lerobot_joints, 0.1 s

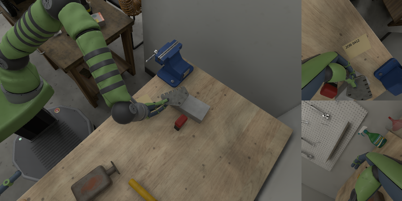R joints -11 26 2 134 -24 -58 81, 601 19 224, 31 95 -2, 95 -31 -2, 118, tips 15 -28 141, 23 110 144, 6 110 144. L joints 30 37 28 95 95 -69 115, 649 556 85, 21 94 -25, 6 24 97, 0, tips 15 -37 146, 23 -52 144, 6 -52 145. Torso joints 452. Camera 839 259 748, -32 34 -88, 73 68 0
{"right_j1.pos": -10.7, "right_j2.pos": 26.0, "right_j3.pos": 1.7, "right_j4.pos": 133.8, "right_j5.pos": -23.6, "right_j6.pos": -58.4, "right_j7.pos": 81.1, "right_grip.pos": 100, "right_thumb_x.pos": 15.1, "right_thumb_y.pos": -27.7, "right_thumb_z.pos": 140.8, "right_index_x.pos": 23.2, "right_index_y.pos": 110.2, "right_index_z.pos": 143.8, "right_middle_x.pos": 6.2, "right_middle_y.pos": 110.4, "right_middle_z.pos": 143.8, "left_j1.pos": 29.7, "left_j2.pos": 37.0, "left_j3.pos": 27.7, "left_j4.pos": 94.7, "left_j5.pos": 94.5, "left_j6.pos": -69.2, "left_j7.pos": 115.4, "left_grip.pos": 0, "left_thumb_x.pos": 14.6, "left_thumb_y.pos": -37.0, "left_thumb_z.pos": 145.6, "left_index_x.pos": 22.5, "left_index_y.pos": -51.8, "left_index_z.pos": 143.6, "left_middle_x.pos": 6.2, "left_middle_y.pos": -52.2, "left_middle_z.pos": 144.6, "t1.pos": 452.2}

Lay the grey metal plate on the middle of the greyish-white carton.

{"right_j1.pos": -10.7, "right_j2.pos": 26.0, "right_j3.pos": 1.7, "right_j4.pos": 133.8, "right_j5.pos": -23.7, "right_j6.pos": -58.4, "right_j7.pos": 81.1, "right_grip.pos": 100, "right_thumb_x.pos": 15.1, "right_thumb_y.pos": -27.7, "right_thumb_z.pos": 140.8, "right_index_x.pos": 23.2, "right_index_y.pos": 110.1, "right_index_z.pos": 143.8, "right_middle_x.pos": 6.2, "right_middle_y.pos": 110.4, "right_middle_z.pos": 143.8, "left_j1.pos": 27.0, "left_j2.pos": 44.9, "left_j3.pos": 25.5, "left_j4.pos": 80.7, "left_j5.pos": 94.0, "left_j6.pos": -72.2, "left_j7.pos": 112.5, "left_grip.pos": 0, "left_thumb_x.pos": 19.4, "left_thumb_y.pos": -71.8, "left_thumb_z.pos": 137.9, "left_index_x.pos": 19.1, "left_index_y.pos": -32.2, "left_index_z.pos": 133.8, "left_middle_x.pos": 5.3, "left_middle_y.pos": -37.3, "left_middle_z.pos": 136.6, "t1.pos": 452.3}
